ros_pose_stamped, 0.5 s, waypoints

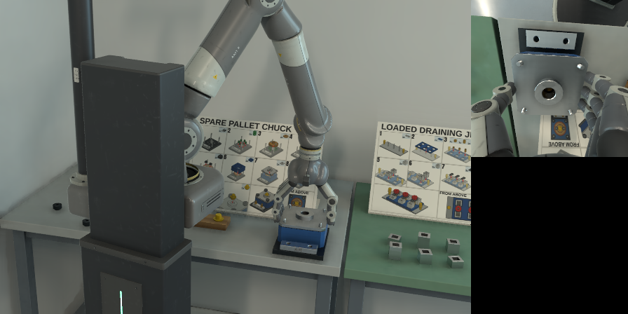R 402 -226 832, -1 1 -100, -23 97 1, 124, tips 0 -76 176, 30 72 178, 0 71 178, -30 71 178. Base. Camera -1125 -732 1575, 85 41 -34, 44 -90 3
pose: {position: {x: 0.4023, y: -0.2263, z: 0.8318}, orientation: {x: 0.114, y: -0.993, z: -0.007, w: 0.003}}
gripper: {position: 0.1240}
thumb: {thumb_x: 0.0000, thumb_y: -0.0758, thumb_z: 0.1762}
index: {index_x: 0.0303, index_y: 0.0716, index_z: 0.1785}
middle: {middle_x: 0.0000, middle_y: 0.0715, middle_z: 0.1785}
ring: {ring_x: -0.0303, ring_y: 0.0713, ring_z: 0.1783}
base: {forward: 0.0000, left: 0.0000, turn_left: 0.000}

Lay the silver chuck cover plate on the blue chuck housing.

pose: {position: {x: 0.4022, y: -0.2263, z: 0.8287}, orientation: {x: 0.115, y: -0.993, z: -0.006, w: 0.003}}
gripper: {position: 0.1036}
thumb: {thumb_x: 0.0000, thumb_y: -0.0683, thumb_z: 0.1772}
index: {index_x: 0.0303, index_y: 0.0681, index_z: 0.1795}
middle: {middle_x: 0.0000, middle_y: 0.0679, middle_z: 0.1795}
ring: {ring_x: -0.0303, ring_y: 0.0678, ring_z: 0.1793}
base: {forward: 0.0001, left: 0.0000, turn_left: 0.000}
